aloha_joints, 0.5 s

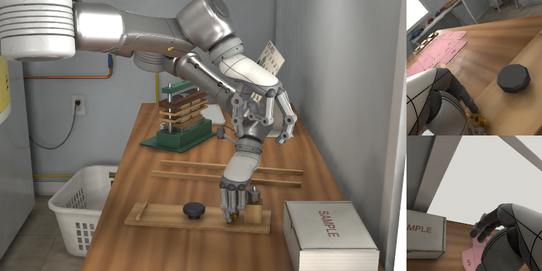R joints 91 69 -87 111 63 -81 97, 703 -298 301, 0 0 -100, 86 -51 0, 66, tips 12 10 134, 26 92 136, 7 92 135, -11 44 71. L joints 81 18 -88 55 129 -58 -78, 668 -58 24, 0 0 -100, 39 92 0, 14, tips 15 -29 134, 17 -72 135, 7 -47 80, -11 -43 71. Torso joints 732. Base. Camera 584 -1365 639, 1 95 -31, 100 -1 0
[1.405, 0.308, -1.537, 0.953, 2.259, -1.016, -1.353, 0.14, 0.015, -0.029, 0.134, 0.017, -0.072, 0.135, 0.007, -0.047, 0.080, -0.011, -0.043, 0.071, 1.581, 1.200, -1.510, 1.945, 1.093, -1.412, 1.691, 0.64, 0.012, 0.010, 0.134, 0.026, 0.092, 0.136, 0.007, 0.092, 0.135, -0.011, 0.044, 0.071, 0.732, 0.000, 0.000, 0.000]

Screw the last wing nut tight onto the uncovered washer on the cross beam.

[1.404, 0.306, -1.536, 0.952, 2.257, -1.016, -1.353, 0.07, 0.016, -0.033, 0.134, 0.017, -0.068, 0.135, 0.007, -0.047, 0.080, -0.011, -0.043, 0.071, 1.581, 1.200, -1.510, 1.944, 1.093, -1.411, 1.691, 0.64, 0.012, 0.010, 0.134, 0.026, 0.092, 0.136, 0.007, 0.092, 0.135, -0.011, 0.044, 0.071, 0.732, 0.000, 0.000, 0.000]
